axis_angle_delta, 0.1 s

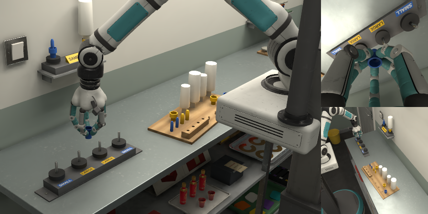R 510 386 165, 8 0 -100, 99 9 8, 21, tips 0 -18 146, 17 -6 146, 11 15 146, -11 16 146, -17 -6 146. Base. Camera -490 1265 865, 57 -70 -42, -76 -64 4

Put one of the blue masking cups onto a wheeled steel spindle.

position: 1.0 5.1 0.0; rotation: -0.02 0.08 -1.00 3.8; gripper: 0.6; thumb: 0.0 2.1 -1.3; index: -2.5 1.1 -1.7; middle: -1.6 -2.5 -2.0; ring: 1.6 -2.4 -1.9; little: 2.7 1.2 -2.0
base: 0.0 0.0 0.0
